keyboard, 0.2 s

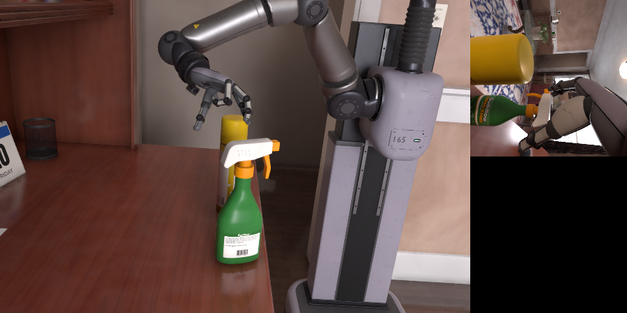R -9 213 766, 7 77 -63, 93 -29 -25, 81, tips 13 -11 103, 20 89 104, 5 90 105, -9 34 56. Camera 1199, 2 34 94, 100 -7 0

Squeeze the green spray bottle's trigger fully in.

> d5 r3 s6 k5 q4 j4
